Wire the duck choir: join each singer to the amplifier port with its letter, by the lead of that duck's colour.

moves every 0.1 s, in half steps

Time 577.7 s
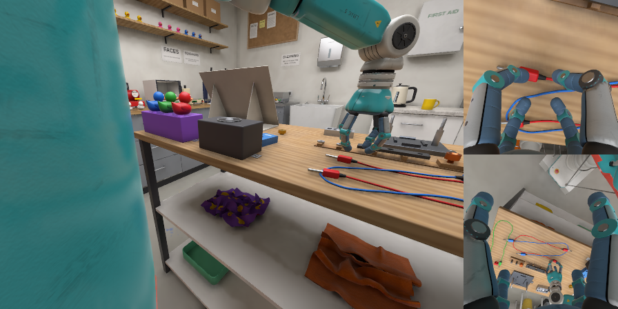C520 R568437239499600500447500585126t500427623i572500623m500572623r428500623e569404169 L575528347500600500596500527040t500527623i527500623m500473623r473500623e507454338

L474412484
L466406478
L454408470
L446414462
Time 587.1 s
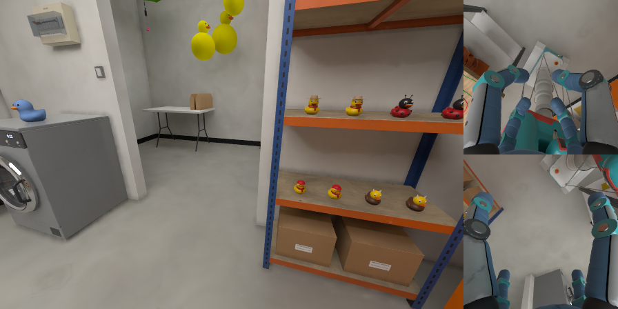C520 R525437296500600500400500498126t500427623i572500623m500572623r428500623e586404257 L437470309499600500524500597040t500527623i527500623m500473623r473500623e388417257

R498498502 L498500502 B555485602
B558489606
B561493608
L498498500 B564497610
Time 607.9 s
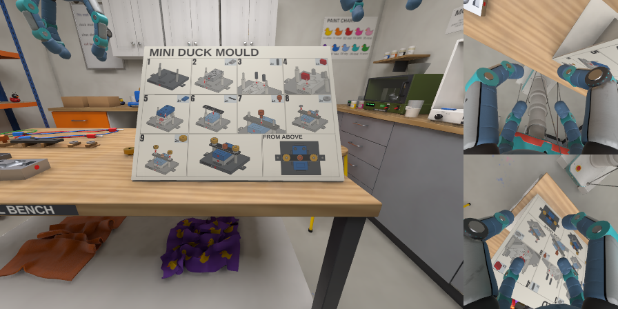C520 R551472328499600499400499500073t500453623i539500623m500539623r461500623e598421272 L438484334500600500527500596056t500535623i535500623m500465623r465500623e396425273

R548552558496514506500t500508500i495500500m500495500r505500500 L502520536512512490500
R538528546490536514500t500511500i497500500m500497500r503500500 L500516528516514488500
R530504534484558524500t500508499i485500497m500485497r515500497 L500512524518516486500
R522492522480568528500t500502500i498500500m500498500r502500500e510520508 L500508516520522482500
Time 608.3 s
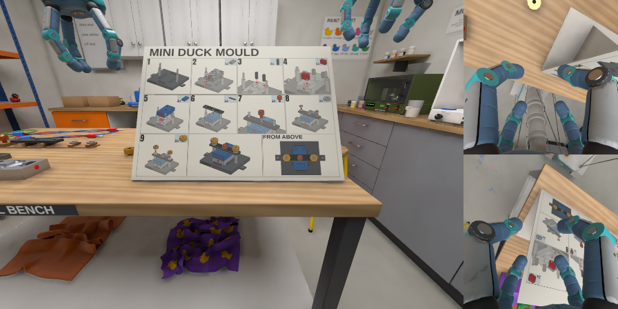C520 R558477338484598492406488532054t500464623i531500623m500531623r469500623e599429277 L438488340510599511538486591056t500535623i535500623m500465623r465500623e393429274

R518492514480570530500t500507499i491500498m500491498r509500498e518516502 L498506510524528478500
R512494512480570530500t500501500i505500501m500505501r495500501e528520498 L496506508528530476500
R512496510480570530500t500501500e540530496 L498506508528528476500
R514494510478570530500e548538492 L500504508526528478500
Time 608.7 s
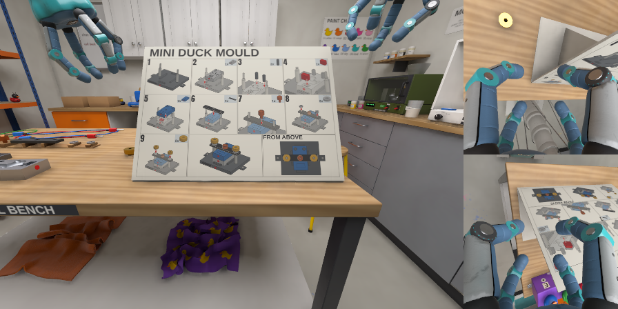C520 R560476341458591492439479576054t500466623i533500623m500533623r467500623e605434277 L439490343531592526551461576056t500535623i535500623m500465623r465500623e383434270

R514498508478570530500e552538486 L498504506526530478500
R512506508478568528500e554544484 L498504506528530476500
R510516508474564528500e550546482 L498506506528528476500
R512522510468560528500e540546488 L498504506526528476500
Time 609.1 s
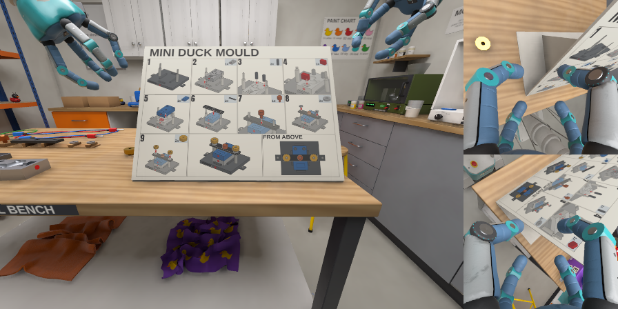C520 R563478344438579501487488599056t500465623i534500623m500534623r466500623e616443274 L439491345552578534557438554056t500535623i535500623m500465623r465500623e374442266

R512524510460554528500e530552496 L500506506526530476500
R510524510452546530500e518566512 L498506508528530476500
R510524512446540532500e508574518 L498504508528530476500
R510522512442538534500e502578522 L498504508528530476500
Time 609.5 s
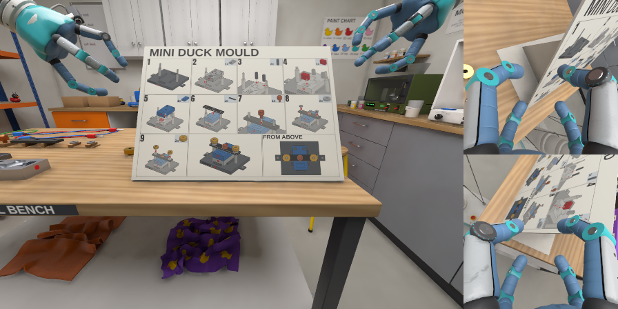C520 R565484347422563498519527594056t500465623i534500623m500534623r466500623e620456276 L439492347572560534553420528056t500535623i535500623m500465623r465500623e368453264

R510518510442538536500e506578512 L500504508528530476500
R510520508442538534500e510578506 L500504506528530476500
R510524508444538534500e510578498 L500504506528530476500
R510526508444536534500e510580492 L500506508528530476500
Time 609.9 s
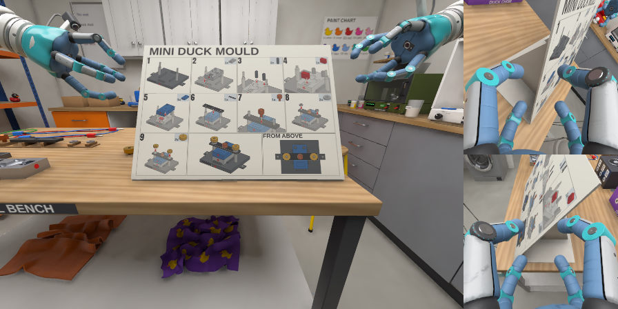C520 R566488349408540500530569566056t500465623i534500623m500534623r466500623e622472277 L439492349588540527541409500056t500535623i535500623m500465623r465500623e366465266

R510526508444536534500e510582486 L500504510528530476500
R508526508446536532500e510580480 L500504508528530478500
R508524508450534528500e510570476 L500504506526526478500
R506512504470520518500e506542484 L500502502516516486500
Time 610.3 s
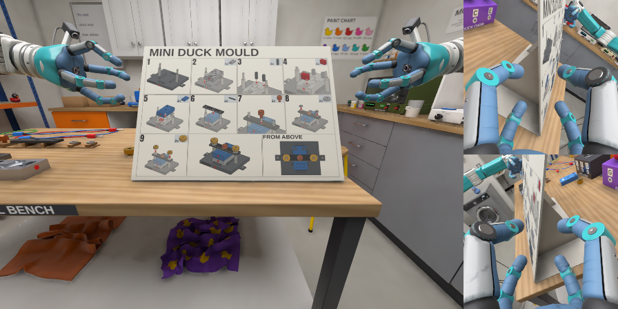C520 R568494351403521512523593527056t500465623i534500623m500534623r466500623e624489273 L439494351597521514524406476056t500535623i535500623m500465623r465500623e370477272

R502502498490506506500
hold
hold
hold
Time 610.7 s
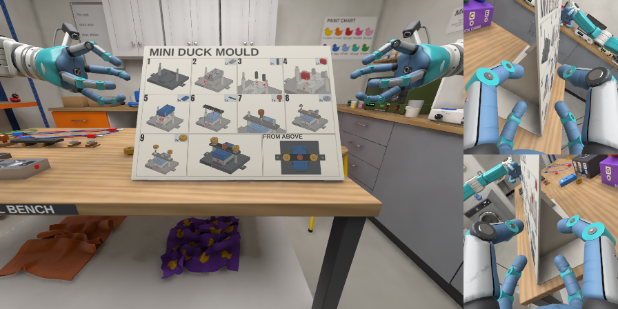C520 R568494351403520512523594526056t500465623i534500623m500534623r466500623e624491273 L439494351597520513523406475056t500535623i535500623m500465623r465500623e371479273

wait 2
R498494496
hold
R500496498
hold
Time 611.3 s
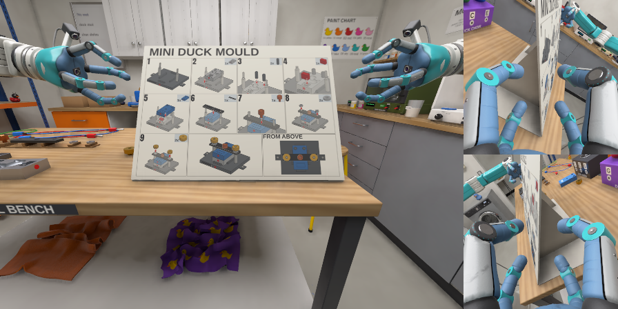C520 R568493351403520512523594526056t500465623i534500623m500534623r466500623e624491273 L439494351597520513523406475056t500535623i535500623m500465623r465500623e371479273

hold
R480496502t500505500i495500500m500495500r505500500 L524496504t500496500i495500500m500505500r505500500
R460496504e484518510 L548496508
R448498508i495500500m500495500r505500500 L560496512t500496500m500505500
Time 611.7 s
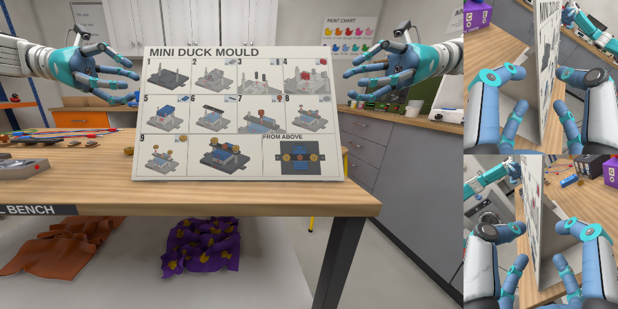C520 R563493352403520512523594526048t500469623i531500623m500531623r469500623e623492274 L446494352597520513523406475049t500531623i531500623m500469623r469500623e373479275

R448498508500502500500t500505500i495500500m500495500r505500500 L558496512t500496500i495500500m500505500r505500500
R448496506i495500500m500495500r505500500 L552496508500502500500t500496500i495500500m500505500r505500500
R450496506t500504500i495500500m500495500r505500500 L542494506t500496500i495500500m500505500r505500500
R454496506t500504500i495500500m500495500r505500500 L524496504t500496500i495500500m500505500r505500500
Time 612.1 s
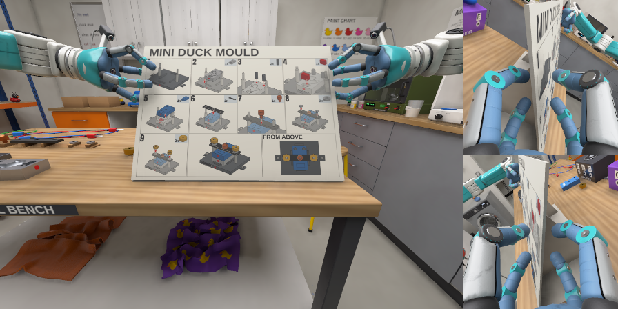C520 R552493354403520512523594525038t500474623i526500623m500526623r474500623e619494277 L456493354597520512523406475039t500527623i526500623m500474623r474500623e378480279

R462496506t500504500i495500500m500495500r505500500 L508498500t500496500i495500500m500505500r505500500
R480496502t500504500i495500500m500495500r505500500 Lt500496500i495500500m500505500r505500500
Rt500504500i495500500m500495500r505500500 Lt500496500i495500500m500505500r505500500
R500498498t500504500i495500500m500495500r505500500 Lt500496500i495500500m500505500r505500500
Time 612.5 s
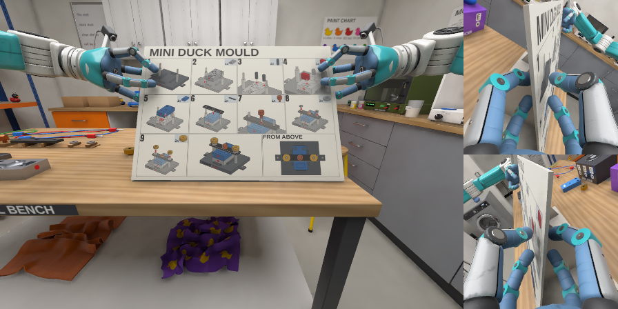C520 R548493355403520513523594526028t500479623i520500623m500520623r480500623e617494278 L456494354597520512523406475029t500522623i520500623m500479623r479500623e379480280

Rt500504500i495500500m500495500r506500500 Lt500496500i495500500m500505500r505500500
Rt500505500i494500500m500494500r506500500 Lt500496500i495500500m500505500r505500500
Rt500504500i494500500m500494500r506500500 Lt500496500i495500500m500505500r505500500
Rt500505501i494500500m500494500r506500500 Lt500496500i495500500m500505500r505500500
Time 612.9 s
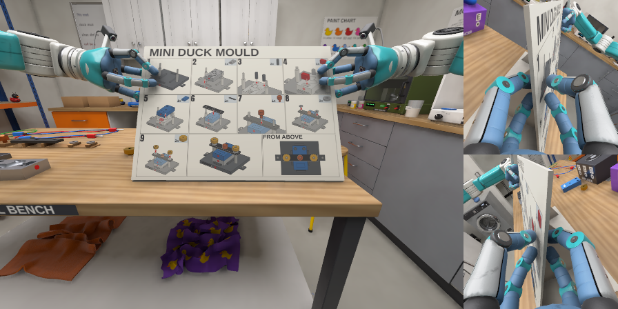C520 R548493355403520513523594526017t500484623i514500624m500514624r486500624e617495279 L456494354597520512523406475019t500517623i515500623m500485623r485500623e379480280

Rt500505500i494500499m500494499r506500499 Lt500496500i495500500m500506500r505500500
Rt500505500i494500499m500494499r507500499 Lt500496501i495500500m500506500r505500500
Rt500506500i494500500m500494500r501500500 Lt500496501i494500500m500506500r506500500
Rt500505500i499500500m500499500 Lt500495500i494500500m500506500r501500500
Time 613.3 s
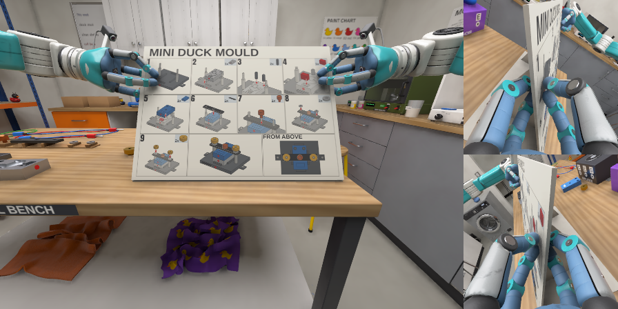C520 R548493355403520513523594525007t500489624i510500624m500510624r489500624e617495279 L456494354597520512523406475008t500512624i510500624m500490624r489500624e379480280

Rt500506497i491500495m500491495r511500495 Lt500494499i494500499m500506499r500500499
Rt500518487i473500479m500473479r530500479 Lt500498499i497500498m500504498r504500498
Rt500528475i462500461m500462461r540500460 Lt500486491i479500485m500521485r524500485
Rt500529473i460500454m500460454r542500453 Lt500475481i465500468m500535467r538500469
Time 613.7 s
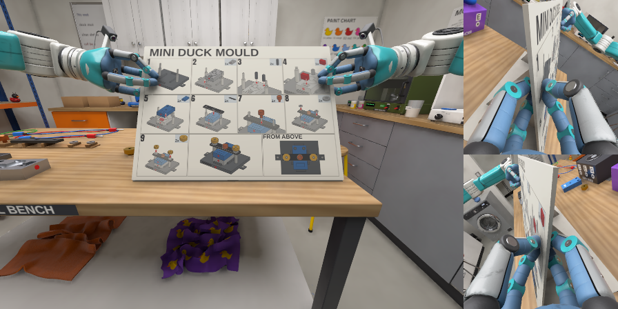C520 R548493355403520512523594525001t500493621i508500622m500508622r491500623e617495279 L456494354597520512523406475002t500508622i508500623m500493623r490500623e379480280

Rt500527475i460500455m500460455 Lt500469472i459500453m500541452r542500454
Rm500461456 Lt500472475
Rt500527476i461500456r541500455 Li460500454
Lm500540454r541500456
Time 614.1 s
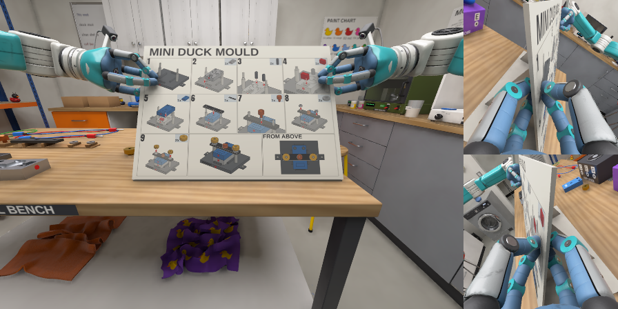C520 R548493355403520511522594526001t500493621i507500622m500507622r491500623e616494279 L456493354597520511522406475000t500507621i507500623m500493623r491500623e379480280

R502498498 Lt500473476
hold
hold
R502480492 L498480492
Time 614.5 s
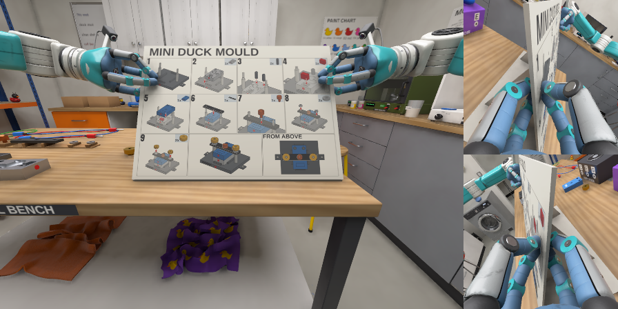C520 R548493355403520511522594525001t500493621i507500622m500507622r491500623e616495279 L456493354597520511522406475000t500507621i507500623m500493623r491500623e379480280

R502460486 L498458486
R502434482 L498434482502496500500
R502420480 L500420480e482452484
R502402476 L500404478
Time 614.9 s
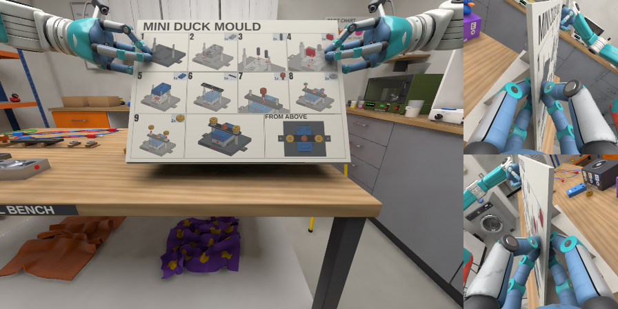C520 R548480351403520511522594526001t500493621i507500622m500508622r492500623e619490278 L457480351597520512522406474001t500507621i507500623m500493623r491500623e376474278

R500392472 L498392474
R496392464e522446486 L496392464
R492396454 L492396454
R488406442 L490406442t500474477i460499454m500540452r540499456
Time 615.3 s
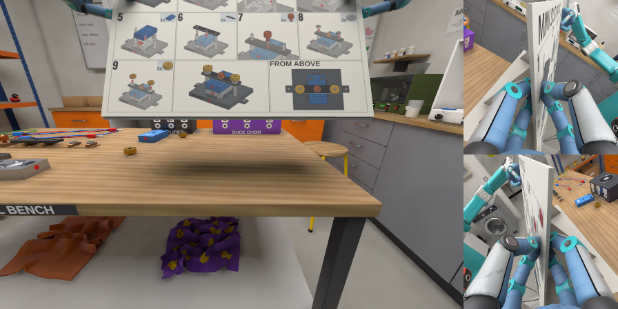C520 R547458343403520511522594526001t500493621i507500622m500508622r492500623e623479276 L455458343597520512522406474001t500507621i507500623m500493623r491500623e373462273

R486418436500504500500t500526477i461501456r540501455 L488418434
R488438444 L490436442
R490454460 L494452458
R494476480i461501456r540501454 L498476480
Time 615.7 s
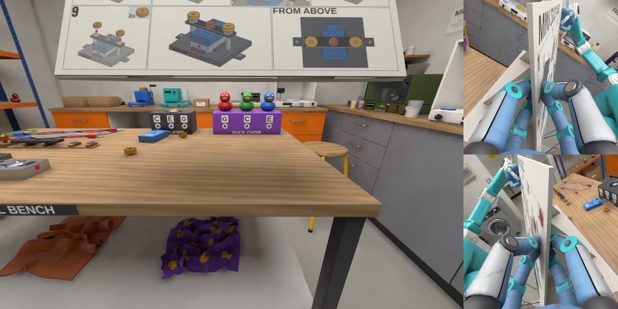C520 R545446333403520512522594526001t500493621i507500622m500508622r492500623e627473272 L453446332597520512522406474001t500507621i507500623m500493623r491500622e368456265

Ri461501456r540501455 Lt500474478i460499454r540499456
R498496498i461501456r540501455 Li460499454r540499456
Rt500526478i461501456r540501455 Li460499454r540499456
Ri461501455m500461455r540501454 Li460499454r540499456
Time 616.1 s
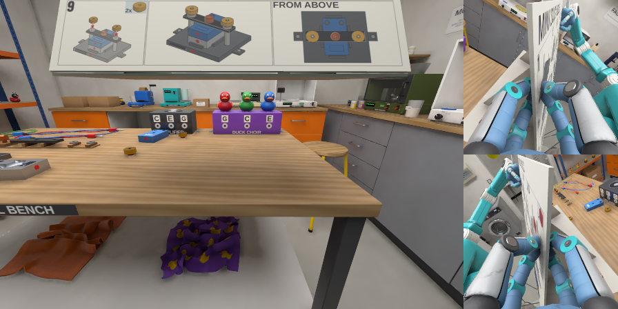C520 R544446332403520511522594525001t500493621i507500622m500508622r492500623e627472272 L453446332597520512522406474001t500507621i507500623m500493623r491500623e367456264

Ri461501455r540501454 Li460499454r540498456 B495500493
Ri461502456r540502454 Li460499453r540498456 B486500480
R500496492i461502456r540502454 Li460498453r540498456 B477500464
R502494490502504500500i461502455r540502454 L506494490i460498453r540498456 B468500451
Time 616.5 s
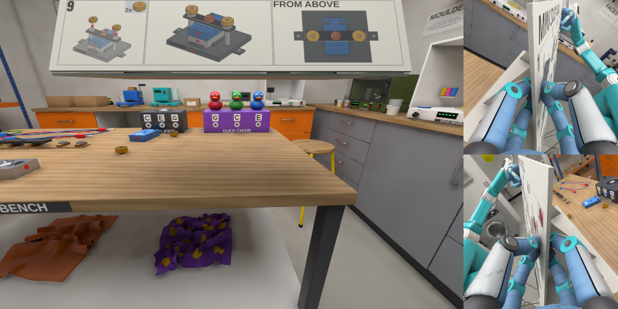C520 R547445328403520513522594525001t500493621i507500622m500508622r492500623e629471270 L456445329597520510522406474001t500507621i507500623m500493623r491500623e369455262

Ri461502455r540502454 Li460498453r540498456 B461499438
R500498498i461502455r540502454 L504498500i460498453m500541451r540498456 B456499427
R500498498t500525478i461502455r540502454 L504498500t500474479i460498453r540498456 B453498416
Ri461502455r540502454 Li460498453r540498456 B452497410
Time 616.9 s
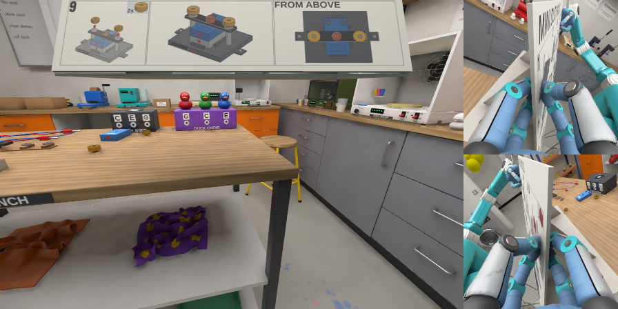C520 R550446328403519513522594526001t500493621i507500622m500508622r492500623e631472272 L459446328597520511522406474001t500507621i507500623m500493623r492500623e371456262

R500500500i461502455r540502454 Li460498453r540498456 B454496407
Ri461502455r540502454 Li460498453r540498456 B458495408
Rt500525479i461502455r540502454 Li460498453r540498456 B463493414
Ri461502455r540502454 Lt500475479i460498453r540498456 B471492425
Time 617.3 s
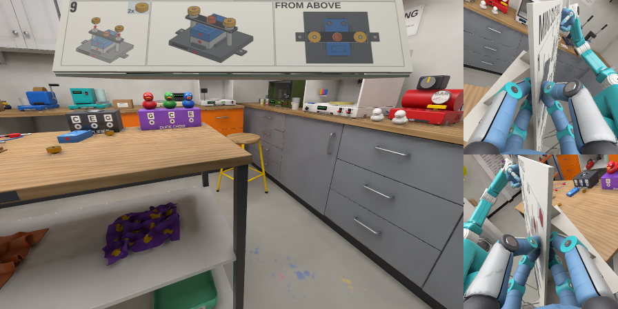C519 R553449327403519515523594525001t500493621i507500622m500508622r492500623e633476268 L462449329598520509521406473001t500507621i507500623m500493623r492500623e373459265

Ri461502455r540502454 Li460498453r540498456 B480490438
R496500506i461502455r540502454 Li460498453r540498456 B490489453
Ri461502455r540502454 Lt500475480i460498453r540498456 B500488464
R498500504i461502455r540502454 L502500502i460498453m500541450r540498456 B509487474
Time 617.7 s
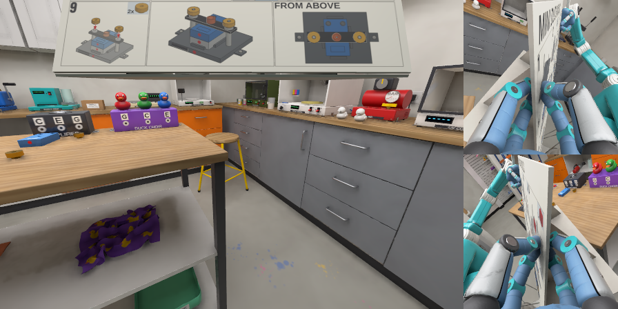C519 R548444333403519513522594526001t500493621i507500622m500508622r492500623e628471273 L456444334597520510522406474001t500507621i507500623m500493623r492500623e369454266

Ri461502455r540502454 Li460498453r540498456 B516486483
R496500504i461502455r540502454 Li460498452r540498456 B523486489
Rt500525480i461502455r540502454 L498498502i460498452r540498456 B529485488
Ri461502455r540502454 Li460498452r540498456 B535484480
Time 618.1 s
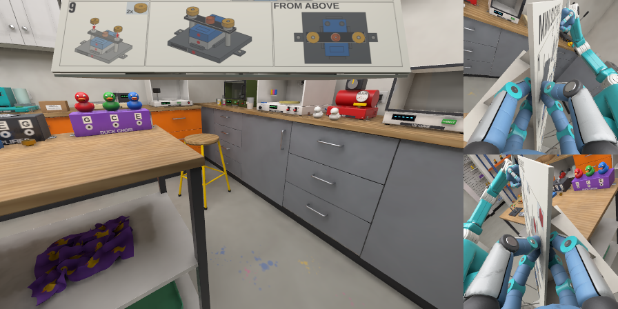C520 R548447333403520513522594526001t500493621i507500622m500508622r492500623e630474272 L457448334598520510522406474001t500507621i507500623m500493623r492500623e370457264

Rt500524480i461502455r540502454 Li460498452r540498456 B541484472
Ri461502454m500461454r540502453 L506498502i460498452r540498456 B546483465
Ri461502454r540502453 Lt500476481i460498452r540498456e500490496 B551482458
R500498500i461502454r540502453 Li460498452r540497456 B556481453
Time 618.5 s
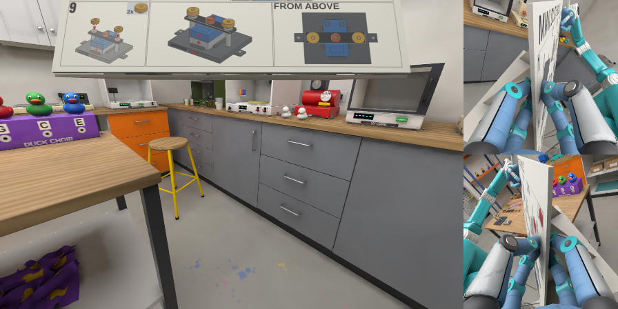C520 R550445333403520515523594525001t500493621i507500622m500508622r492500623e629471270 L459445336598520508521406473001t500507621i507500623m500493623r492500623e370454265

R502500502i461502454r540502453 Li460498452r540497456 B559479449
Ri461502454r540502453 Li460498452m500541449r540497456 B561478445
Ri461502454r540502453 L504498502i460498452r540497456 B564477442
Rt500524481i461502454r540502453 Li460498452r540497456 B566475441
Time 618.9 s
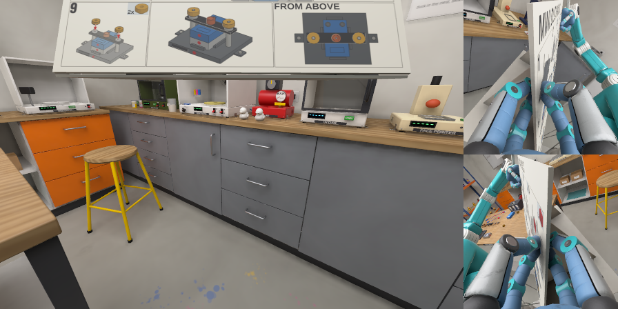C520 R551447333403519515523594525001t500493621i507500622m500508622r492500623e630474270 L460447336598520509521406473001t500507621i507500623m500493623r492500623e371456263

Ri461502454r540502453 Li460498452r540497456 B566473439
R500498500i461502454r540502453 Lt500476482i460498452r540497456 B566472439
Ri461503454r540503453 Li460498452r540497456 B565470441
Ri461503454r540503453 Li460498452r540497456 B564468443
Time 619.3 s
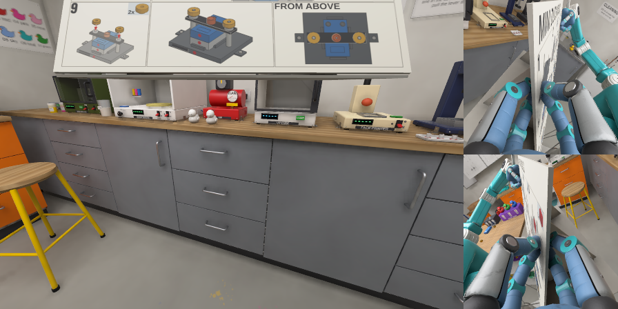C520 R549448333403519515523594525001t500493621i507500622m500508622r492500623e629474270 L458448336598520509521406473001t500507621i507500623m500493623r492500623e369457263

Ri461503454r540503453 Li460498452r540497456 B562466446
Rt500523481i461503454r540503453 Li460498452r540497456 B558464449
Ri461503454r540503453 Lt500477482i460497451r540497456 B554462454
Rt500523482i461503454r540503453 Li460497451r540497456 B550461460
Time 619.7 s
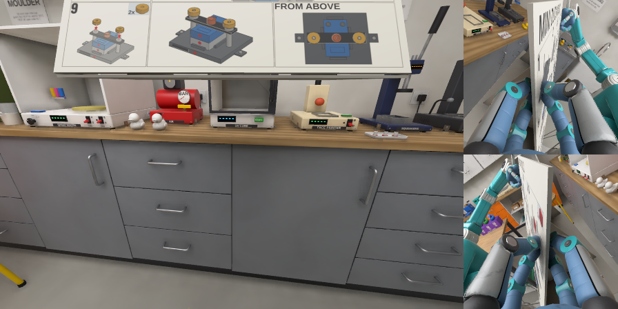C521 R549446332403519514522594525001t500493621i507500622m500508622r492500623e629473270 L458446334598520510522406474001t500507621i507500623m500493623r492500623e369455262

Ri461503454r540503453 Li460497451r540497456 B545459466
Ri461503454m500460453r540503453 Li460497451m500541448r540497456 B539458472
Ri461503454r540503453 Lt500477483i460497451r540497456 B533456479
Ri461503454r540503453 L501496494i460497451r540497456 B527455486
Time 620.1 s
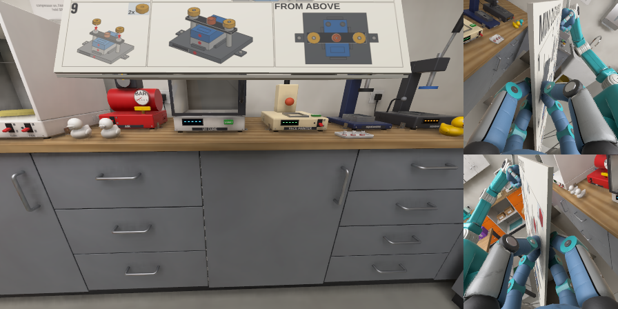C520 R548445332403519513522594525001t500493621i507500622m500508622r492500623e629471270 L457445333597520510522406474001t500507621i507500623m500493623r492500623e369453262

Ri461503454r540503453 Li460497451r540497456 B521454495
Ri461503454r540503453 L502496492i460497451r540497456 B514453503
R496496496i461503454r540503453 L500496492i460497451r540497456 B508452511
Ri461503454r540503453 Li460497451r540497456 B506451521
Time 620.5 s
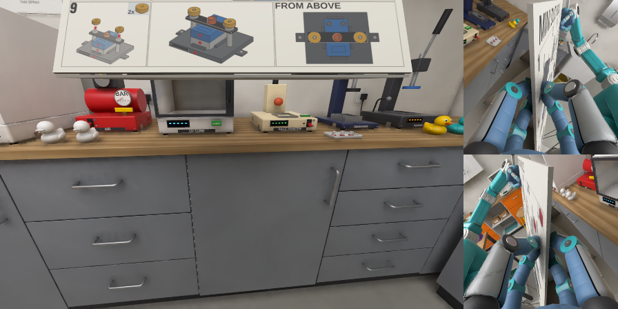C520 R546446330403519512522594526001t500493621i507500622m500508622r492500623e628472268 L455446330597520511522406474001t500507621i507500623m500493623r492500623e368454263

Ri461503454r540503453 Li460497451r540497456 B514452532
Rt500522483i461503454r540503453 L500498500500496502500i460497451r540497456 B526453544
R498502510i461503454r541503453 Lt500478484i460497451r540497456 B531454556
R494502510i461503454r541503453 L498502508i460497451r540497456 B526454554
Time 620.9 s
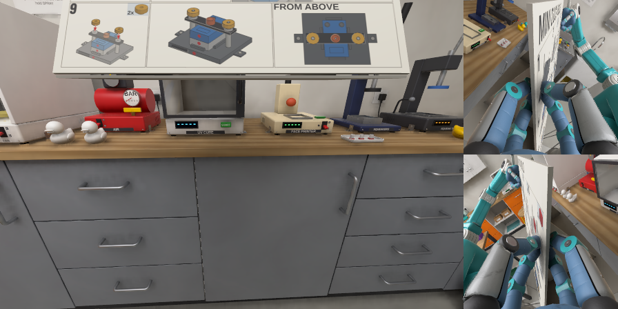C520 R545444335402520510522594526001t500493621i507500622m500508622r492500623e630470272 L454444333597520514523406475001t500507621i507500623m500493623r492500623e370452263

Ri461503454r540503453 Li460497451m500541447r540497456 B516454540
Ri461503453r540503452 Li460497451r540497456 B516456527
R498496492i461503453r540503452 L502494492i460497451r540497456 B529457518
Ri461503454r541503453 Li460497450r540497456 B544458519
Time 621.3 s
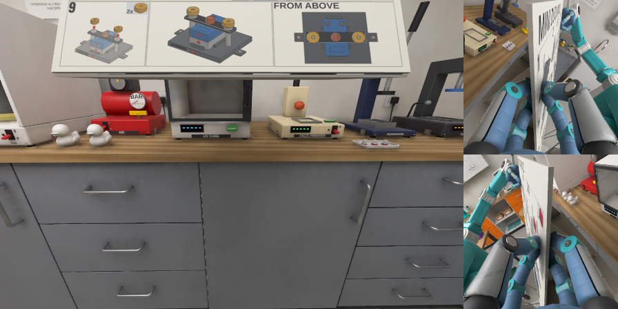C520 R545447335403519512522594527001t500493621i507500622m500508622r492500623e628475273 L454447334597520512523406473001t500507621i507500623m500493623r491500623e368457266

Ri461503454r541503453 Li460497450r540497456 B551460522
Rt500522484i461503454r541503453 Li460497450r540497456 B551461523
Ri461503453r540503452 Li460497451r540496456 B545461524
Ri461503453m500460452r540503452 Lt500479485i460497450r540496456 B533462524
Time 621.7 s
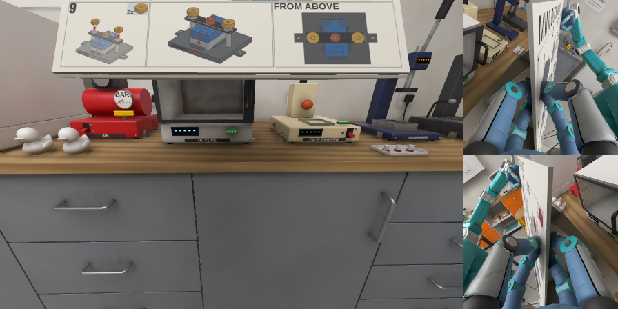C521 R546446334403519511522594526001t500493621i507500622m500508622r492500623e629472272 L455446333597520513523406474001t500507621i507500623m500493623r492500623e369454262

Ri461503453r541503452 Li460497450r540496456 B517462524
Ri461503453r541503452 Li460497450r540496456
Rt500521484i461503453r541503452 Li460497450r540496456
Ri461503453r541503452 Li460497450r540496456
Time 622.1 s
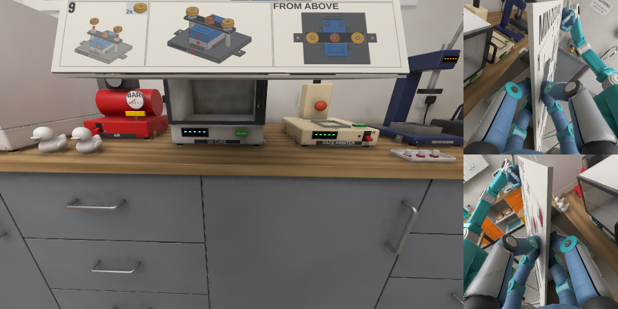C521 R547452329403519512522594526001t500493621i507500622m500508622r492500623e630479268 L455452328597520512522406474001t500507621i507500623m500493623r492500623e370461261

Ri461503453r541503452 Li460497450r540496456
Ri461503453r541503452 Li460497450m500541446r540496456
Ri461503453r541503452 L502496496500498500500i460497450r540496456
R498494492i461503453r541503452 Lt500479486i460497450r540496456
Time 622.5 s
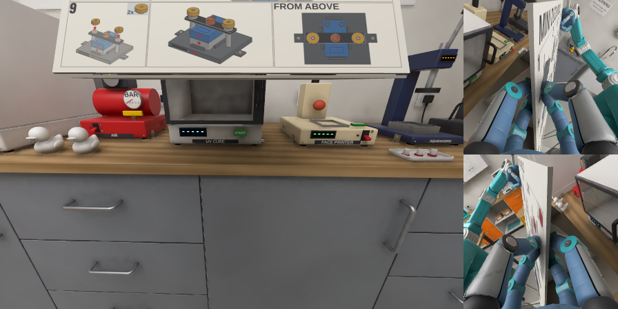C520 R545447331403519512522594526001t500493621i507500622m500508622r492500623e628473270 L454447331597520512522406474001t500507621i507500623m500493623r492500623e368455263

Rt500521485i461503453r541503452 Li460497450r540496456
Ri461503453r541503452 Li460497450r540496456
R500498498500500500500i461503453r541503452 L500498498500500500500i460497450r540496456 B500500500
R504514504i461503453r541503452 L504514506i460497450r540496456
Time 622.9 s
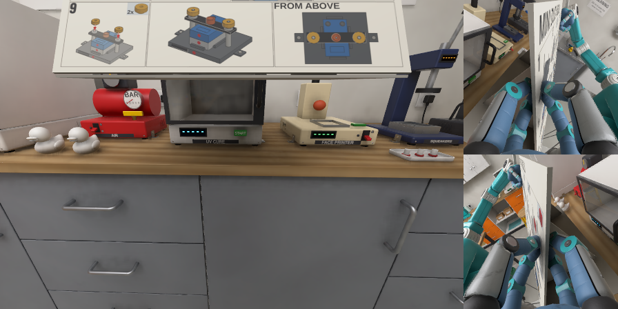C520 R545447332402519511521594526001t500493621i507500622m500507622r492500623e627473271 L454447331598519511521406474001t500507622i507500622m500493623r491500623e368456264

R512540520i461503453r541503452 L512540522i460497450r540496456
R516564530500504498500i461503453r541503452 L518562536498498502500i460497450r540496456
R520576536t500520485i461504453r541503452 L522574544498500502500t500480486i460497450r540496456
R522582540500504498500i461504454r541503452 L524582548i460497450r540496456
